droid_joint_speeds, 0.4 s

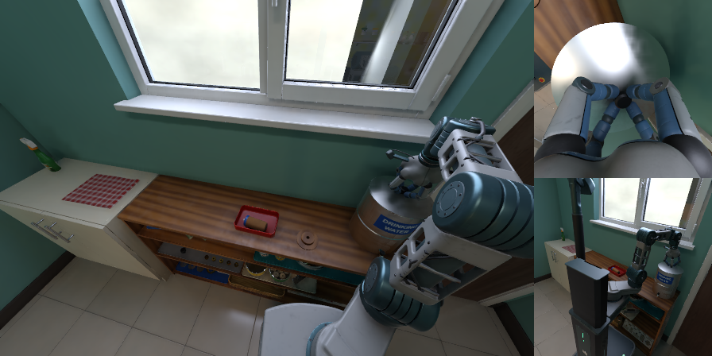R joints 42 -18 -1 101 5 66 49, 528 -274 300, 21 -13 -97, 21 -96 17, 22, tips 0 -21 154, 21 0 155, 0 20 155, -20 0 154. Torso joints 589. Base. Camera 22 173 767, 73 8 -67, 11 -99 0

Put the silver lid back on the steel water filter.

[-0.01, 0.01, -0.02, -0.06, 0.02, 0.07, -0.01, 0.84, 0.000, -0.020, 0.007, 0.034, 0.005, 0.014, 0.000, 0.033, 0.013, -0.034, 0.005, 0.014, 0.000, 0.000, 0.000, 0.000]
